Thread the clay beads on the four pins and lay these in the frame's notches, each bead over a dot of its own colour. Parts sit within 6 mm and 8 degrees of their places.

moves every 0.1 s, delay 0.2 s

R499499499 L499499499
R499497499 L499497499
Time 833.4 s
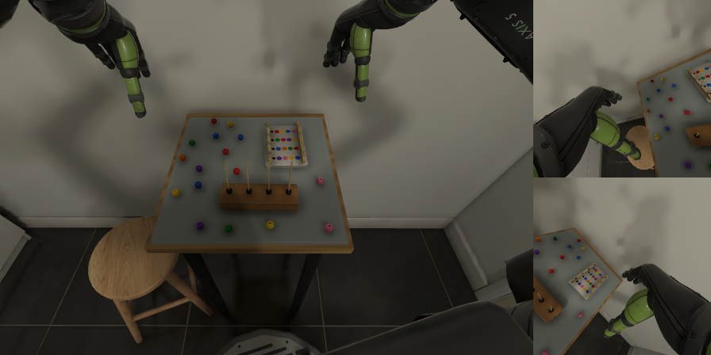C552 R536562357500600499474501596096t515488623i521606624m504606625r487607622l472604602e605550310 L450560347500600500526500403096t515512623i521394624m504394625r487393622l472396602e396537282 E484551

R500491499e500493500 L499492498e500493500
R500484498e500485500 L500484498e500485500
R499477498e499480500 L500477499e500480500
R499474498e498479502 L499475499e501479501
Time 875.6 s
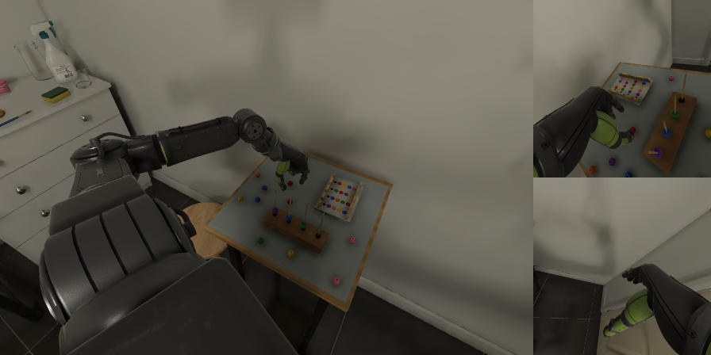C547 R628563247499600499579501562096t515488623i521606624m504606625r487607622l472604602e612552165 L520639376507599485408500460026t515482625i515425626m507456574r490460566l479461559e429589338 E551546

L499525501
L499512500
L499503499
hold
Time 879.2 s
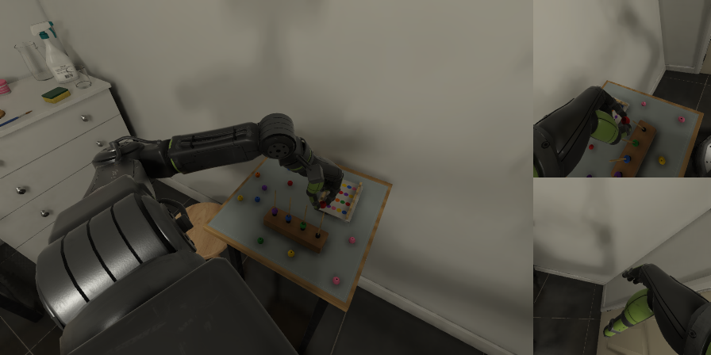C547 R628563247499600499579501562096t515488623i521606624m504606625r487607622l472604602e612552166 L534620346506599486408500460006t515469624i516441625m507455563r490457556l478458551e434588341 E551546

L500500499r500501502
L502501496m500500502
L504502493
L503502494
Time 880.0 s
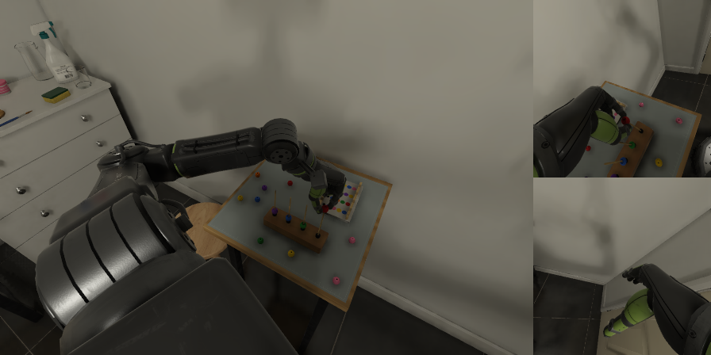C547 R628563247499600499579501562096t515488623i521606624m504606625r487607622l472604602e612552166 L536622345506599486408500460007t516469624i516440625m507456566r490458559l479459553e435590341 E551546

L500507499
L500512499
L499518499
L499524499
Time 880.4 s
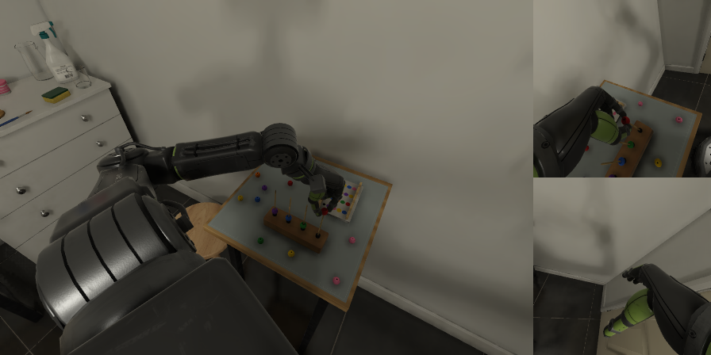C547 R628563247499600499579501562096t515488623i521606624m504606625r487607622l472604602e612552166 L536625344507599486408500460007t516469624i516440625m507456566r490458559l479459553e435592340 E551546

L500528499
L500529499
L500527499
L499521500
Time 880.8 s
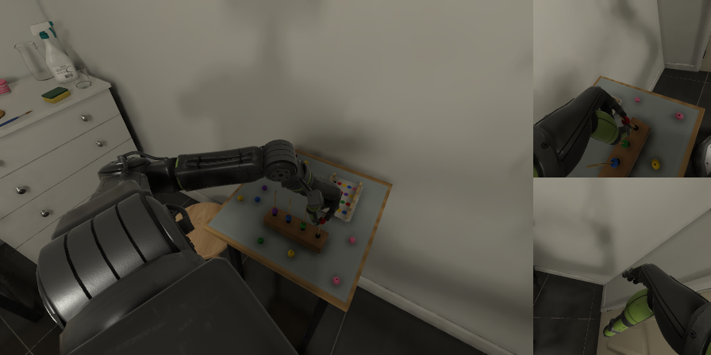C547 R628563247499600499579501562096t515488623i521606624m504606625r487607622l472604602e612552166 L536637344506599485408500460007t516469624i516441625m507456566r490458559l479459553e434596337 E551546

L499515499
L499508499
hold
hold
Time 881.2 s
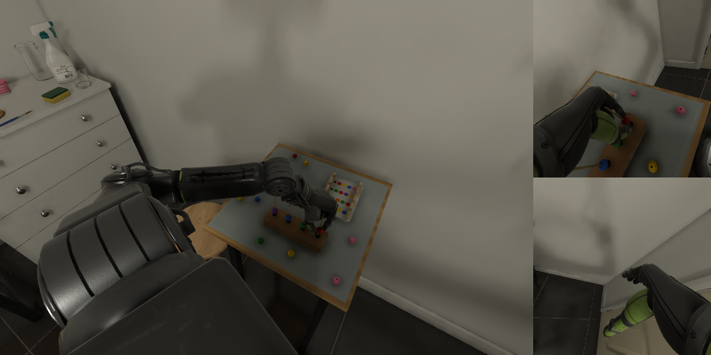C547 R628563247499600499579501562096t515488623i521606624m504606625r487607622l472604602e612552166 L536645344506599485408500460007t516469624i516441625m507456566r490458559l479459553e434599335 E551546

hold
L500498500t500498500i500502500
L500496500t500499500i500501500
L499489499t500502500i500498500
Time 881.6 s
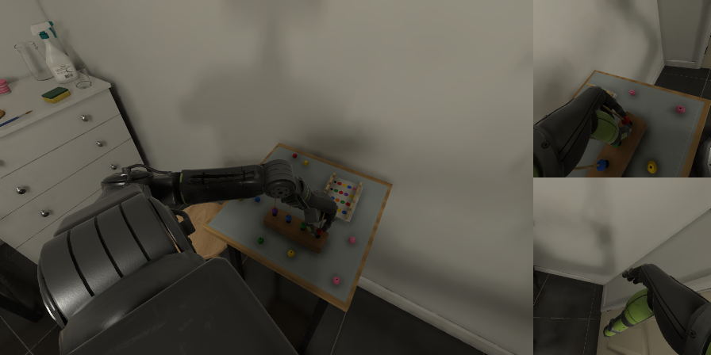C547 R628563247499600499579501562096t515488623i521606624m504606625r487607622l472604602e612552166 L536646344506599486408500460007t516469624i516440625m507456566r490458559l479459553e434599335 E551546

L499480499t500504500i500496500
L500468499t500511500i500487500m500500502r500500502l500500502
L500460499t500510500i500487500m500502504r500500503
L500461497r500500504
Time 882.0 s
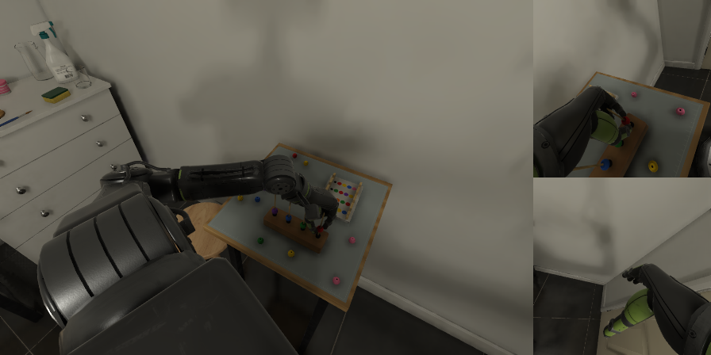C547 R628563247499600499579501562096t515488623i521606624m504606625r487607622l472604602e612552166 L536640344506599486408500460011t516472624i516437625m507456566r490458559l479460553e434596337 E551546

L501468493m499500505l500500502
L503482483500499500500i499499500
L506496472500497500500m500499503r500500502l500500502
L508511463500496500500l500500502
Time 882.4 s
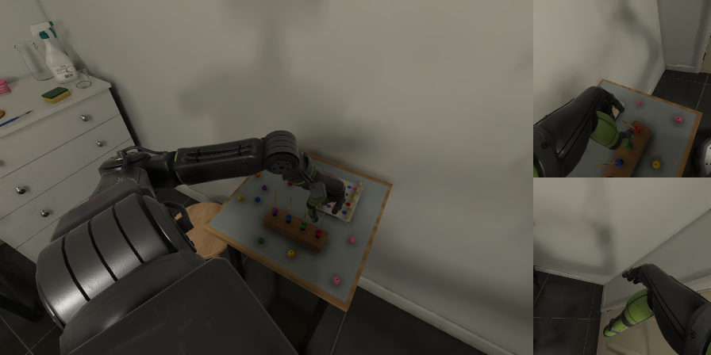C547 R628563247499600499579501562096t515488623i521606624m504606625r487607622l472604602e612552166 L537625342507599486408501460025t515481624i516426625m506457572r490459563l478460556e436592340 E551546

L509521460500494500500m500500501
L508530461500494500500r500501501
L507535466500494500500l500501501
L505539474500494500500r500501501
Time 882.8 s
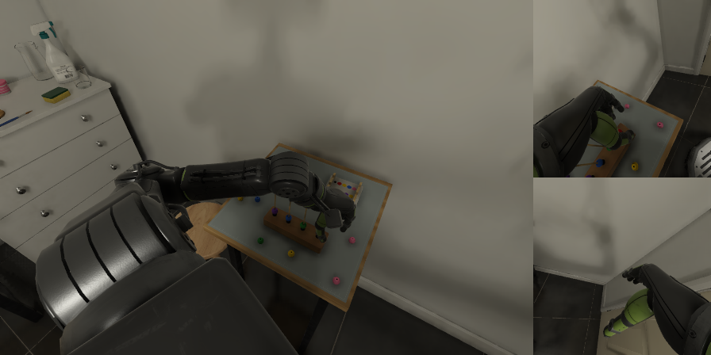C547 R628563247499600499579501562096t515488623i521606624m504606625r487607622l472604602e612552166 L540630329507599486411500454026t515481624i515425625m506456574r490459564l478460558e441601337 E551546

L503540480500494500500l501501501
L501535488
L500525495500498500500
L499513498
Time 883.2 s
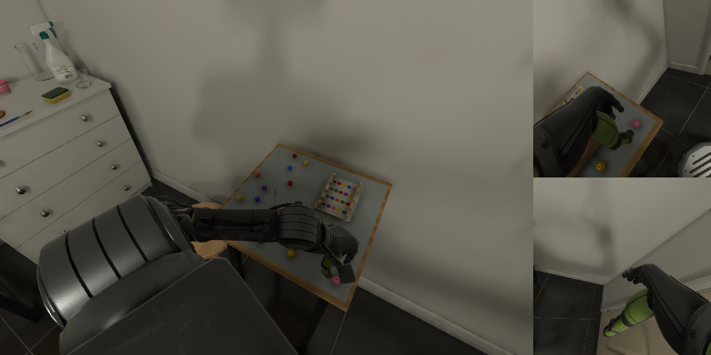C547 R628563247499600499579501562096t515488623i521606624m504606625r487607622l472604602e612552166 L542646317508599487416500446026t515481624i515425625m506457574r490460565l478461559e443614325 E551546

L499504499
hold
hold
hold
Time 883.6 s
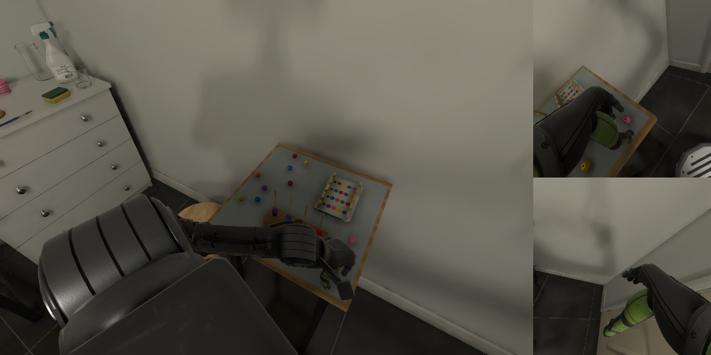C547 R628563247499600499579501562096t515488623i521606624m504606625r487607622l472604602e612552166 L543654316509599487417500445026t515481624i515425625m506457574r490460566l479461559e442617322 E551546

hold
L499499501
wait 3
L502504503t500489501i501512500
L504509505
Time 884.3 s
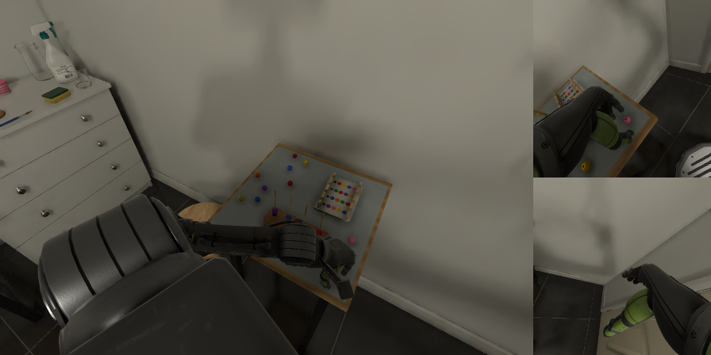C547 R628563247499600499579501562096t515488623i521606624m504606625r487607622l472604602e612552166 L542654316509599487417500445026t515481624i515425625m506457574r490460566l479461559e442617322 E551546

L502510503t500489500i501512500
L500508501t500495500i500506500
Lt500496500
Lt500499499i500503499
